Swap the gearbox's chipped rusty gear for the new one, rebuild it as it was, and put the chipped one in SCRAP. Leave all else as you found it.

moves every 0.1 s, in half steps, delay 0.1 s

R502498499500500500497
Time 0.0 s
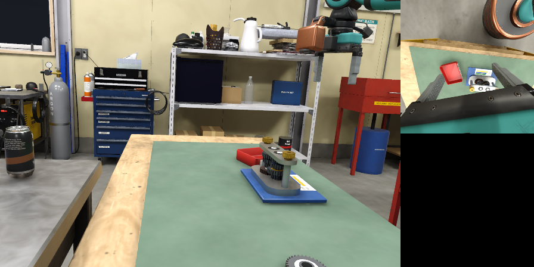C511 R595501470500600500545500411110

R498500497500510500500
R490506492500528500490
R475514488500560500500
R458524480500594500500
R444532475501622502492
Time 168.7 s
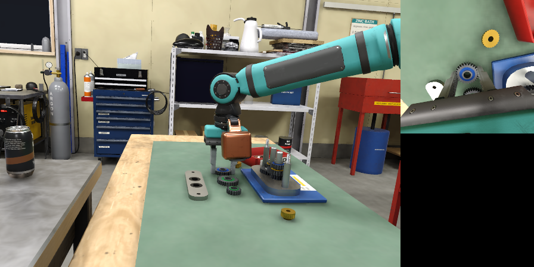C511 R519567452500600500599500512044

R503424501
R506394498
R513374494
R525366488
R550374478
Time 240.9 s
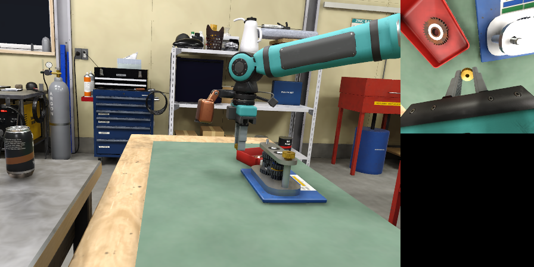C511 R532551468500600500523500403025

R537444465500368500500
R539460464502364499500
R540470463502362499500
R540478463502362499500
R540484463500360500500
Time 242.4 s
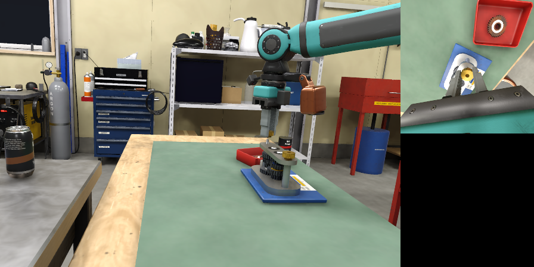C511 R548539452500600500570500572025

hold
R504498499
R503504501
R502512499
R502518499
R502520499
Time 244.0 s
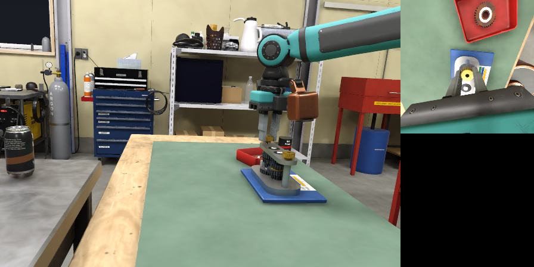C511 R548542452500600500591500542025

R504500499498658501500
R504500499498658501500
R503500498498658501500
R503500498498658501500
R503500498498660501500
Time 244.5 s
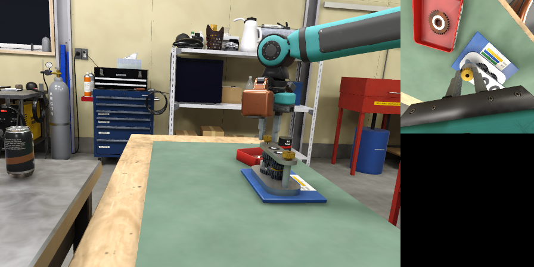C511 R549542452500600500579500439025

R503500498498660501500
R503500498498660501500
R502500499499658503500
R502500499499658503500
R502500499501658502500
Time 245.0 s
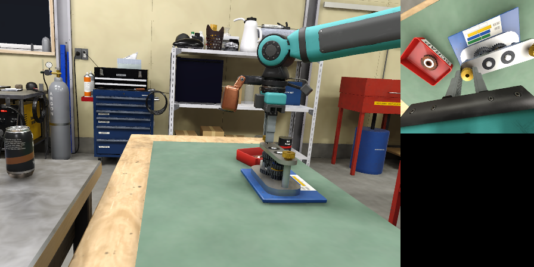C511 R549542452500600500489500401025

R502500499500660500500
R502500499500660500500
R502500499500660500500
R503500501501658502500
R503500501500658500500
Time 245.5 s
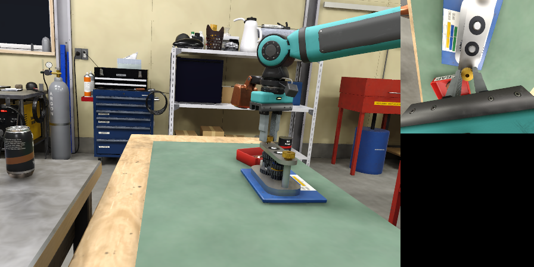C511 R548542452500600500410500457025

R503500501500658500500
R503500501500660500500
R503500501500660500500
R503500501500660500500
R503500501500660500500
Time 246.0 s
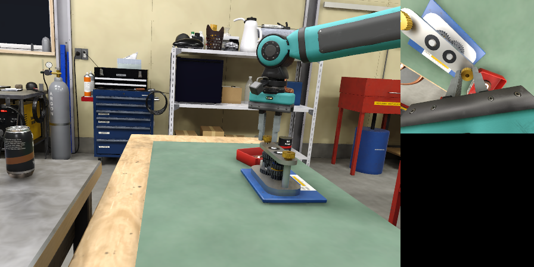C511 R548542452501600500416501555025

R503500501500658500500
R503500501500658500500
R503500501500646500500
R503500501500630500500
R503500501500598500500
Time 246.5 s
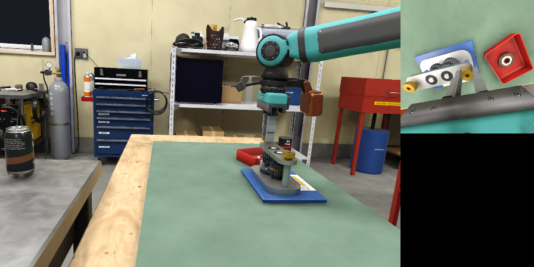C511 R548542452501600500500500600025

R503500501500562500511
R503500501500532500500
hold
hold
hold
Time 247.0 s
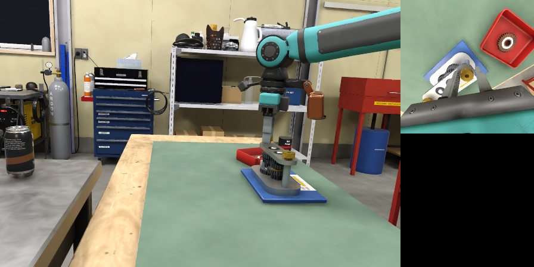C511 R548543452501600500535500594036

hold
R504496499501470502500
R504496499501438502500
R504496499500398500500
R502498499500372500500
R502498499500354500500
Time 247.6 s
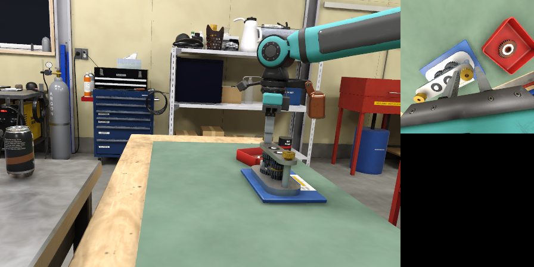C511 R548543452500600500519500598036

R502498499500346500500
R503496498501344502500
R502496499503344501500
R502496499501342502500
R502498499503342501500
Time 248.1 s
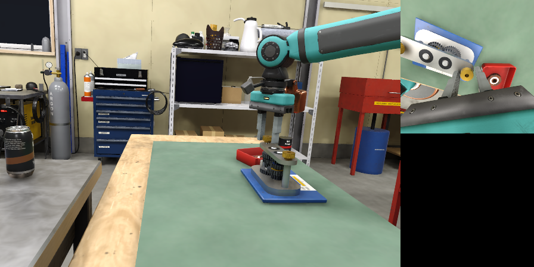C511 R548543452500600499432501574036

R503498501500342500500
R504498499500344500500
R504496499500344500500
R503496498501342502500
R503496498501342502500
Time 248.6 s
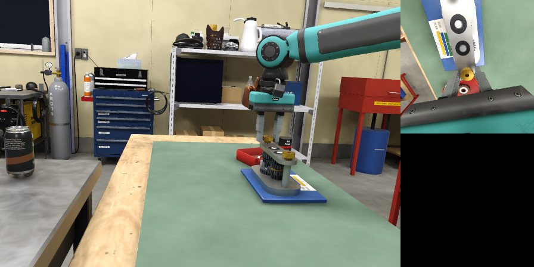C511 R548543452501600500404501471036

R502496499501342502500
R503498501500342500500
R503498501500344500500
R503498501500344500500
R502496499500344500500
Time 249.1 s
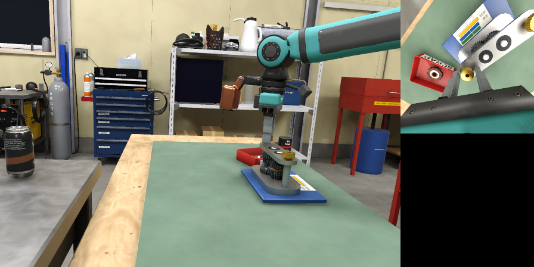C511 R548543452500600500465500406036

R502496499500342500500
R502496499500342500500
R503498498500342500500
R504498499500342500500
R504496499500342500500
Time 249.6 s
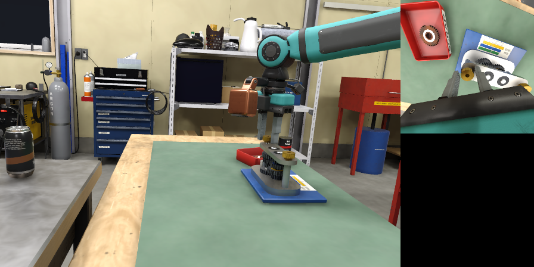C511 R548543452500600500569500428036

R503496501500344500500
R502496499500356500500
R502498499500372500500
R502498499502406499500
R502498499502440499464
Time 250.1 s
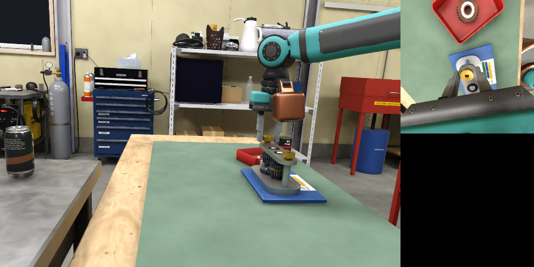C511 R549543452500600500600500508036

hold
hold
hold
hold
hold
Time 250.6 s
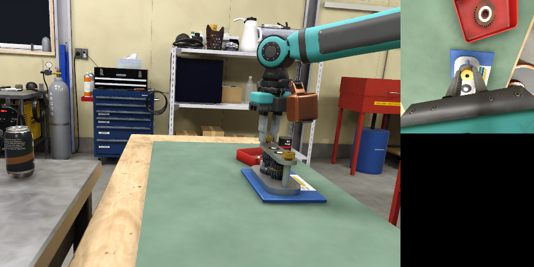C511 R548543452500600500591500541025

R504496499500530500500
R504496499500564500500
R504496499498604501500
R503496501498630501500
R502496499498646501500
R502496499498654501500
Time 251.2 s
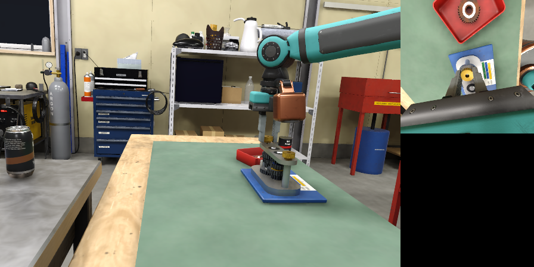C511 R548543452500600500600500502025

R502496499498656501500
R502496499498656501500
R503496501499656503500
R503496501499658503500
R503496501499658503500
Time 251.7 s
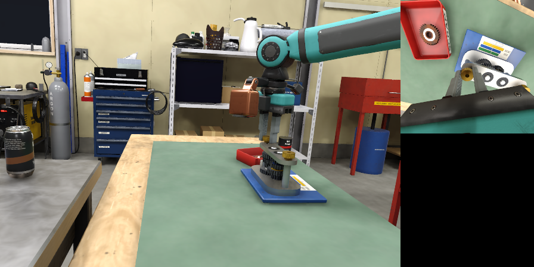C511 R548543452500600500564500423025

R503496501501658502500
R503496501501658502500
R503496501501656502500
R503496501501658502500
R503496501501656502500
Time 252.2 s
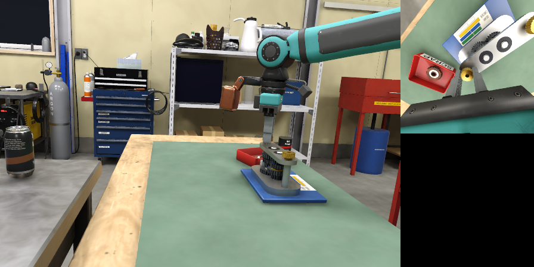C511 R548543452500600500467500405025

R503496501501658502500
R503496501500658500500
R503496501500658500500
R503496501500658500500
R503496501500656500500
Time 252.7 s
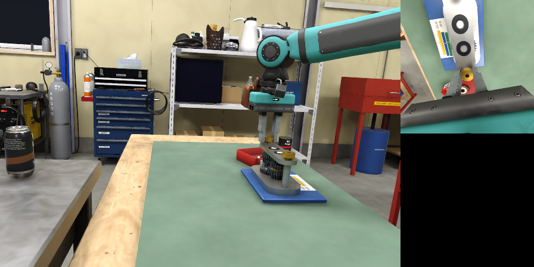C511 R548543452500600500401500488025

R503496501500656500500
R503496501500658500500
R503496501500658500500
R503496501500658500500
R503496501500656500500
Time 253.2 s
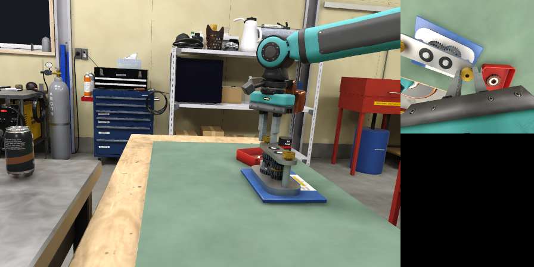C511 R548543452500600500438500578025

R503496501500646500500
R504496499500628500500
R504496499500594500500
R504496499500558500511
R504496499500530500500
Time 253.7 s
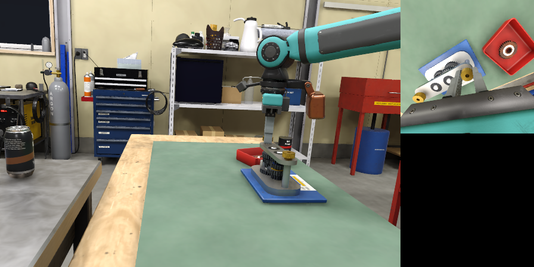C511 R548543452500600500517500599025

hold
R502498499
hold
hold
hold
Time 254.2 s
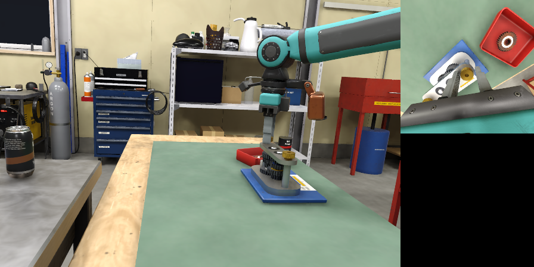C511 R549543452500600500536500593036

R502496499500468500500
R502496499500436500500
R502498499500396500500
R503498501500370500500
R503498501501354502500
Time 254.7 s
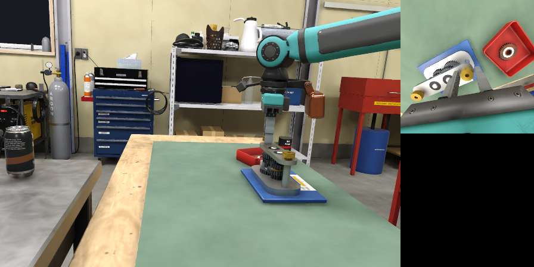C511 R548543452501600500504500600036

R503496501501348502500
R503496498501344502500
R503496498502344499500
R503498498502342499500
R502498499502342499500
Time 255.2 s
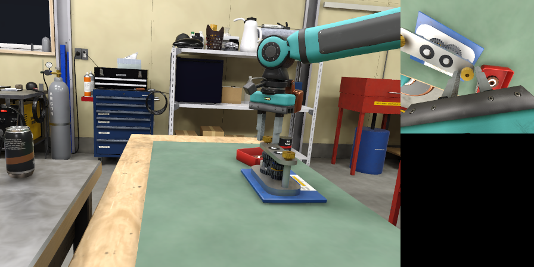C511 R549543452500600500419500559036

R502498499501342502500
R503496501501342502500
R503496501501344502500
R503496501500344500500
R502498499500344500500
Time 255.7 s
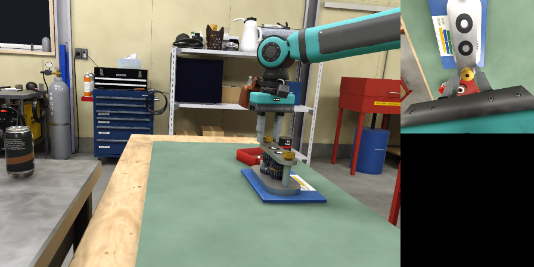C511 R548543452500600500408500461036

R502498499500342500500
R503498498500342500500
R504496499500342500500
R504496499500342500500
R503496501500342500500
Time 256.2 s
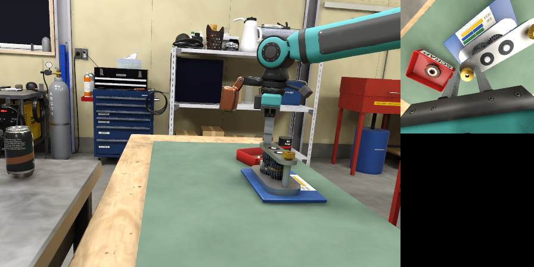C511 R548543452500600500484500401036

R502496499500344500500
R502496499500344500500
R502496499500344500500
R502498499500342500500
R503498501500342500500
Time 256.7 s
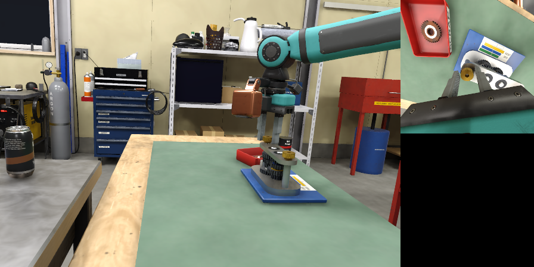C511 R548543452500600500576500435036

R503498501500344500500
R503496501500354500500
R502496499500372500500
R502496499502406499500
R503498498502442499464
